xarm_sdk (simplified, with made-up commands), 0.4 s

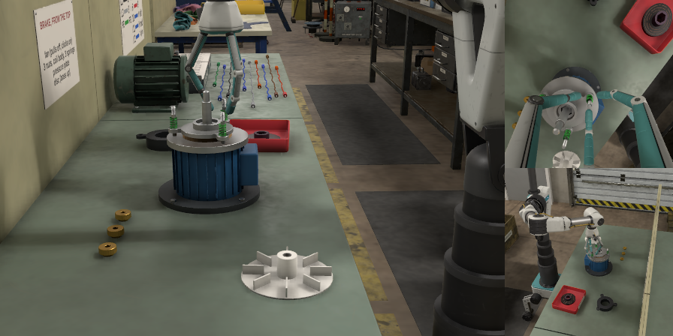R 471 -224 167, 0 0 -100, -100 0 0, 36, tips 0 -24 199, 22 12 200, -21 12 200. Base. Camera 429 1027 466, -1 -95 -32, -100 1 -1
arm.set_servo_cartesian([471.0, -223.8, 167.0, -180.0, 0.1, -89.8])
arm.set_gripper_position(177)
arm.move_thumb(0.0, -24.4, 199.3)
arm.move_index(22.0, 12.3, 199.7)
arm.move_middle(-20.9, 12.2, 199.7)
base.move(0.0, 0.0, 0.0)

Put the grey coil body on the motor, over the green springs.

arm.set_servo_cartesian([475.4, -233.6, 231.9, -179.9, 0.2, -92.0])
arm.set_gripper_position(435)
arm.move_thumb(0.0, -53.0, 199.3)
arm.move_index(46.6, 27.0, 199.8)
arm.move_middle(-45.7, 26.4, 199.7)
base.move(0.0, 0.1, 0.0)
